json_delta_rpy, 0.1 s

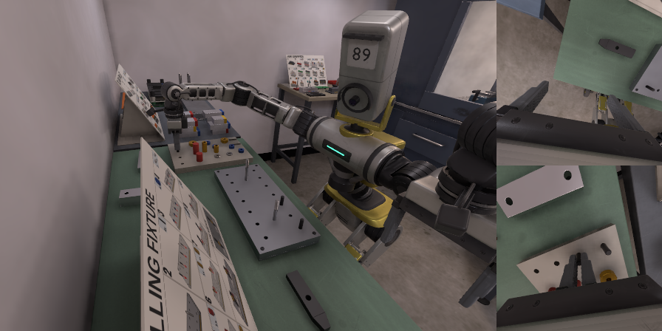R 523 -404 25, 0 0 -100, -26 -97 0, 9. L 336 391 154, 0 0 -100, 0 -100 0, 110. Base. Camera 702 474 449, -43 -75 -50, -88 47 6

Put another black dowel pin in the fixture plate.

{"right": {"position": {"x": -0.2, "y": -0.2, "z": 10.2}, "grip": 0.00}}
